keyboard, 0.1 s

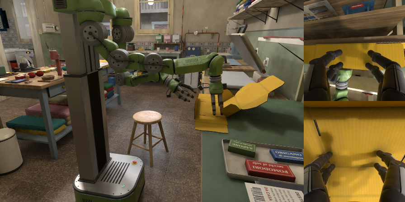R 352 379 968, 15 99 -3, 24 0 97, 107, tips 19 -61 147, 18 62 146, -18 60 147, -18 -61 147. L 233 346 1089, 80 42 -42, 47 0 88, 61, tips 19 40 147, 18 -38 147, -18 -38 147, -18 38 147. Base. Camera 1218, 0 33 94, 100 0 0

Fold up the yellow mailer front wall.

R> x15 L> a11 f4 w2 x1
